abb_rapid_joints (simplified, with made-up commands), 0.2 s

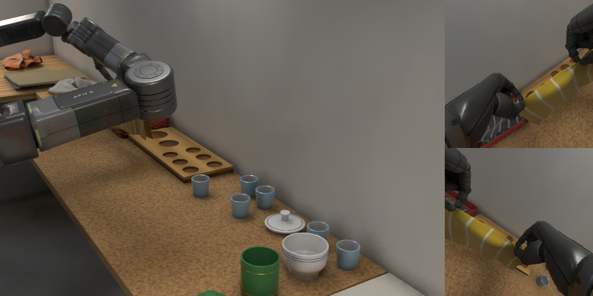R joints 111 24 -79 106 -125 97 -91, 562 -42 203, 19 7 -98, 96 -20 18, 0, tips 15 45 122, 16 59 124, 7 45 63, -10 43 56, -22 42 51. L joints 113 44 -84 97 79 -61 37, 612 125 210, 13 -16 -98, -91 37 -18, 0, tips 17 -40 122, 17 -54 123, 7 -45 63, -10 -43 56, -22 -42 51. Torso joints 164. Base. Camera -330 -1197 602, 68 64 -35, 69 -72 0
T_ROB_R: MoveAbsJ [111.2,24.1,-79.4,105.5,-125.0,97.1,-91.2], v10, fine, tool0;
T_ROB_R: g_MoveTo 0.0;
T_ROB_R: Set_thumb [15.3,44.9,121.9];
T_ROB_R: Set_index [15.8,59.5,123.8];
T_ROB_R: Set_middle [6.5,45.0,63.0];
T_ROB_R: Set_ring [-10.1,42.8,55.6];
T_ROB_R: Set_little [-21.8,41.9,50.8];
T_ROB_L: MoveAbsJ [113.2,43.8,-83.6,96.5,78.8,-60.9,37.3], v10, fine, tool0;
T_ROB_L: g_MoveTo 0.0;
T_ROB_L: Set_thumb [16.7,-39.5,122.4];
T_ROB_L: Set_index [17.2,-53.9,123.4];
T_ROB_L: Set_middle [6.6,-45.1,62.6];
T_ROB_L: Set_ring [-10.0,-43.2,55.9];
T_ROB_L: Set_little [-21.7,-41.5,51.1];
Set_torso [164.2];
Set_base [0.0,0.0,0.0];

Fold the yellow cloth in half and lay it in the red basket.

T_ROB_R: MoveAbsJ [111.2,24.2,-79.4,105.6,-124.9,97.1,-91.2], v300, fine, tool0;
T_ROB_R: Set_thumb [17.0,54.0,118.2];
T_ROB_R: Set_index [17.7,48.3,119.7];
T_ROB_R: Set_middle [6.5,45.1,63.0];
T_ROB_R: Set_ring [-10.2,42.8,55.4];
T_ROB_R: Set_little [-21.4,41.9,50.9];
T_ROB_L: MoveAbsJ [113.3,43.8,-83.6,96.6,78.8,-60.9,37.3], v300, fine, tool0;
T_ROB_L: Set_thumb [17.0,-50.4,118.1];
T_ROB_L: Set_index [18.8,-43.3,119.0];
T_ROB_L: Set_ring [-10.0,-42.8,55.8];
T_ROB_L: Set_little [-21.3,-41.3,51.3];
Set_base [16.3,54.3,0.0];
